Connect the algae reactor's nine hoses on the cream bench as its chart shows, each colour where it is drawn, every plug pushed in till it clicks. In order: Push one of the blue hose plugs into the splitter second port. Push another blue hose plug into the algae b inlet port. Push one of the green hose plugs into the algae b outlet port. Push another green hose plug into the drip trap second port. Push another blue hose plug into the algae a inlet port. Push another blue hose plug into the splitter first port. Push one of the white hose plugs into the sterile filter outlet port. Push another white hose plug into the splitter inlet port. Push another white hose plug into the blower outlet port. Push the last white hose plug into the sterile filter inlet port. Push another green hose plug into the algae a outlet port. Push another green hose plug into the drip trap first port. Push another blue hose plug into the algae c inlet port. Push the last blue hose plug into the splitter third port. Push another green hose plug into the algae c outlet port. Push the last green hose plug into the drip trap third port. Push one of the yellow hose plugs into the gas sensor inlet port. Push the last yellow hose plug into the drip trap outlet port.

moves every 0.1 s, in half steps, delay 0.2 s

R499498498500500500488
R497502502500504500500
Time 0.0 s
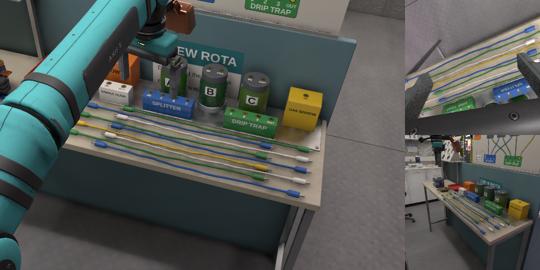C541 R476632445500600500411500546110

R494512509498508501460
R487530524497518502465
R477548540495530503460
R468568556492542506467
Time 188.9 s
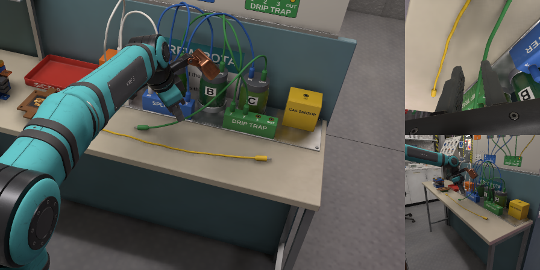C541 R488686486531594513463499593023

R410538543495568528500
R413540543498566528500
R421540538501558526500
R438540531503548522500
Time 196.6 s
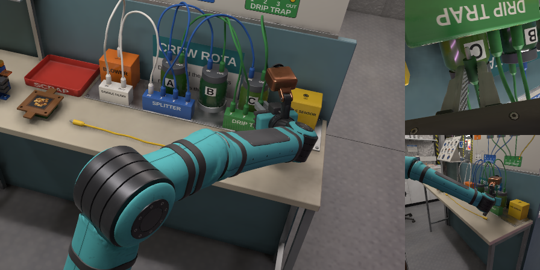C541 R551685504476525594403500476014

hold
hold
R497502500503500500500
R497508500506500501500
R498516501
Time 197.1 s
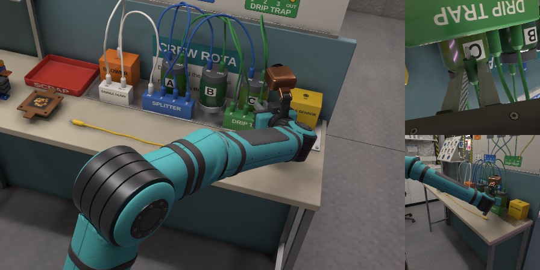C541 R551685505476525594403500476014

R499518498504500502500
R498516497
R498512494
R499514496
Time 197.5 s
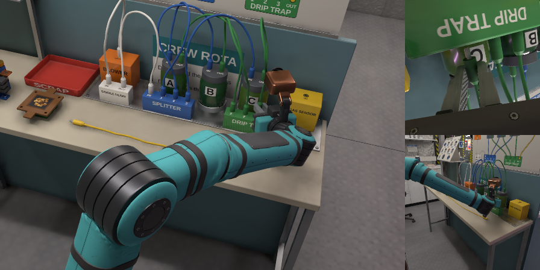C541 R551688505476522595403500476014

R498518494
R498522494
R497522495
R498520497
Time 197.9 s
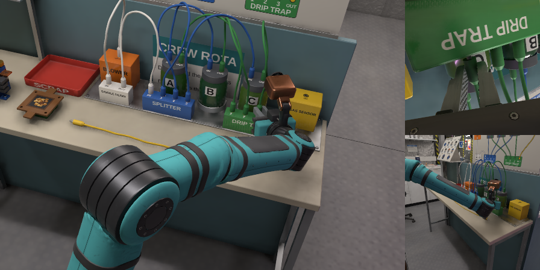C541 R551690504476520595403500476014

R498516497
R498504497494500499500
R498498497
R498496497
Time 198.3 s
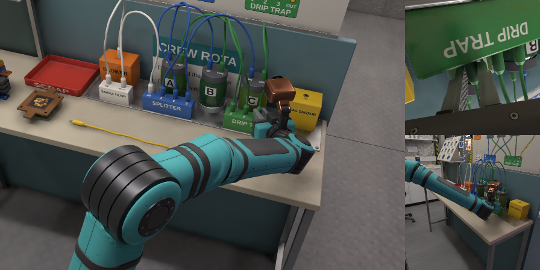C541 R551691504476519595403500476014

hold
hold
R498496497497500500514
R498496497499500498506
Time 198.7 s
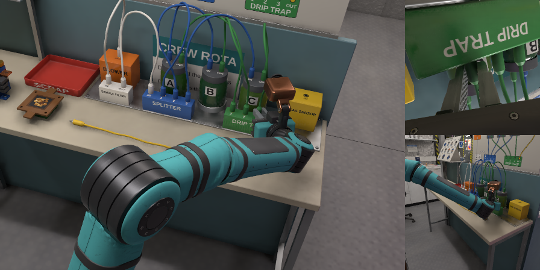C541 R551691504476521595403500476014

hold
hold
R498496497
R499494491
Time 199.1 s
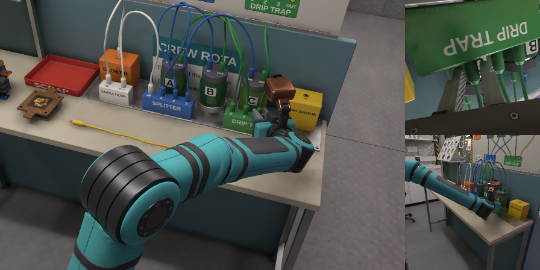C541 R551691504477521595403500476020

R502490482
R506486464
R512480443
R516476421497498500500
